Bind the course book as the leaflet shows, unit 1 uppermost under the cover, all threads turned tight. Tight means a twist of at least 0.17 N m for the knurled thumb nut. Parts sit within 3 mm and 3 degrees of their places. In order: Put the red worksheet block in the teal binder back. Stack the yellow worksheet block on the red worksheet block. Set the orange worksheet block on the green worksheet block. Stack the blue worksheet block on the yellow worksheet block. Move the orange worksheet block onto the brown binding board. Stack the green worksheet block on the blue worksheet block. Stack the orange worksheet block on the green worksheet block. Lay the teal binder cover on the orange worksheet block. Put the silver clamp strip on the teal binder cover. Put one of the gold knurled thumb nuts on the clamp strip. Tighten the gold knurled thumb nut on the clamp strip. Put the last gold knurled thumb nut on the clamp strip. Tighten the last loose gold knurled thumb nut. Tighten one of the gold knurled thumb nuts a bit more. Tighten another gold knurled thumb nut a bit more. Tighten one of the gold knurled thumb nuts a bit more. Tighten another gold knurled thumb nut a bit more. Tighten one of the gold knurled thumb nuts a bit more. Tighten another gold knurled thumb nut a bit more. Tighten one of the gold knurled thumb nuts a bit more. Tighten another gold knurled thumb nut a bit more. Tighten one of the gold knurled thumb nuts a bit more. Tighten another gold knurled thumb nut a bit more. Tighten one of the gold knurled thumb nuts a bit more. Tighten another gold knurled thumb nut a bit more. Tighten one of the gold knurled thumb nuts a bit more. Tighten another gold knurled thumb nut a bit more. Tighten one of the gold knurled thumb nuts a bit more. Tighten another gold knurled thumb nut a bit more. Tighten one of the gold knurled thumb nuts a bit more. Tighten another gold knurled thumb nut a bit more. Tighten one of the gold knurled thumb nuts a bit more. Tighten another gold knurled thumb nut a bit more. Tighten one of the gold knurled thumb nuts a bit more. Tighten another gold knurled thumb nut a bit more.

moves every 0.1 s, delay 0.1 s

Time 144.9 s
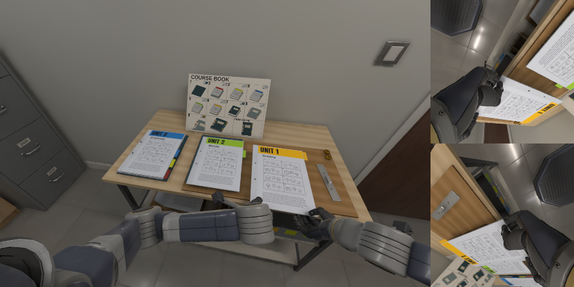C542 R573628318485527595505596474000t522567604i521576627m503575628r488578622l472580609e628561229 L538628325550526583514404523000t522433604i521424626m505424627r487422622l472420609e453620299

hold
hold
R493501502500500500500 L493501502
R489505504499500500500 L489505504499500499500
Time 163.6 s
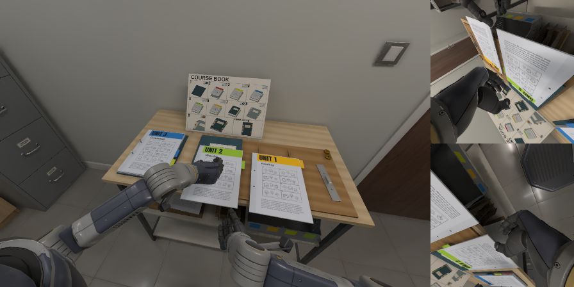C542 R515643316485526595505597474026t515526624i521567626m504567625r488568621l472570609e587624258 L491620350502534594415452520026t515474624i521433625m504433625r488432622l472430609e403612281

R501499500 L479513469509522527500
L478515470509522528500
L477516471510522528500
L476518472510522528500e475464487
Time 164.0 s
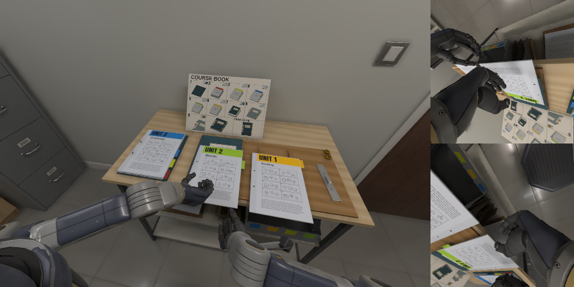C542 R515642317485526595505597474026t515526624i521567626m504567625r488568621l472570609e588624258 L484625338520525595446422532026t515474624i521433625m504433625r488432622l472430609e391600277

L475522472510522527500e480468483
L476524473510522527500e483468487
L478525478509521525500e490472493
L481524485507518522500e494480497
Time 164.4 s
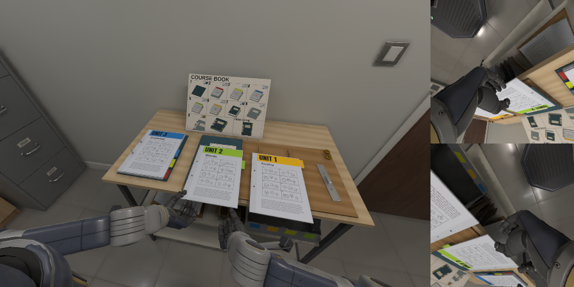C542 R515642317485526595505597474026t515526624i521567626m504567625r488568621l472570609e588624258 L473636326544523587498404527026t515474624i521433625m504433625r488432622l472430609e381582270

R500500500 L488519495505511514500e499490503
L496512503502504506500e502499507
L500506504500501502500
hold
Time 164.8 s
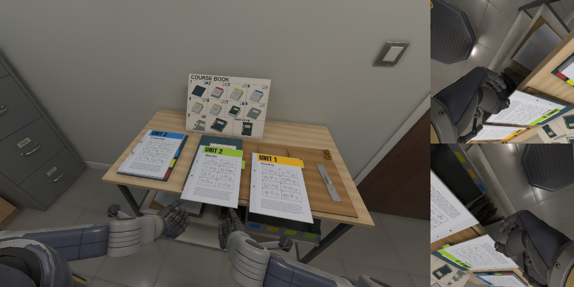C542 R515643317485526595505597474026t515526624i521567626m504567625r488568621l472570609e587624258 L470642325549526583513403522026t515474624i521433625m504433625r488432622l472430609e381580271

R501499499
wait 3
L501500499
hold
L501499499
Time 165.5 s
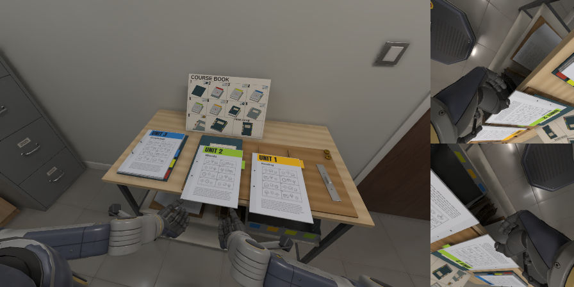C542 R515642317485526595505597474026t515526624i521567626m504567625r488568621l472570609e587624258 L470642325549526583513403522026t515474624i521433625m504433625r488432622l472430609e381580271

L501499499
hold
hold
R496500508 L508500505
R492500517 L515500512
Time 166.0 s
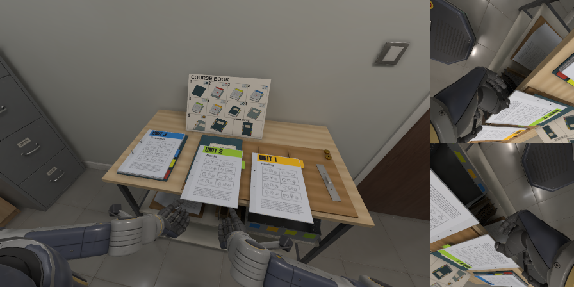C542 R515642317485526595505597474026t515527624i521567626m504567625r488568621l472570609e587624259 L471642326549526583513403522026t515474624i521433625m504433625r488432622l472430609e381580272

R493500521500499501500 L517500517
R496499523 L514500519
R500498522 L510499519e509503517
R502498518 L506498518
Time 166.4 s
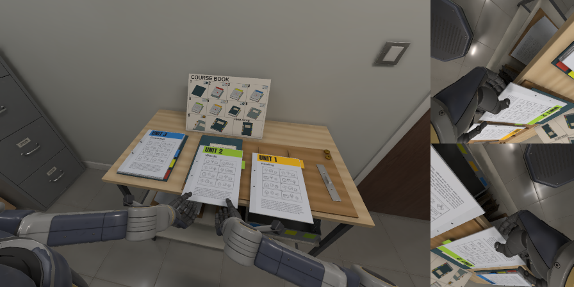C542 R512642328484526595504597474026t515526624i521567626m504567625r488568621l472570609e584623264 L477642334549526583513403522026t515474624i521433625m504433625r488432622l472430609e387584283

R503495512 L503495513
R502493507 L501493507
R501492502 L501492502
R501492500 L501492500
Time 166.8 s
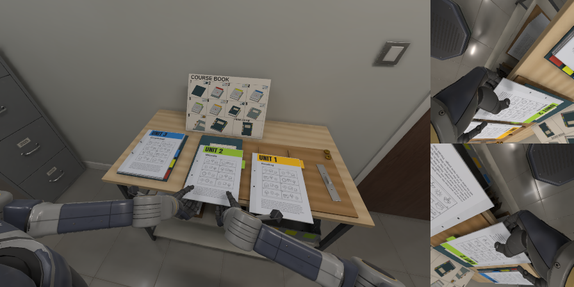C542 R513641332484526595504597474026t515526624i521567626m504567625r488568621l472570609e584621266 L478640339549526583513403523026t515474624i521433626m504432625r488432622l472430609e388582286

hold
L500498499
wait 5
R501499498
hold
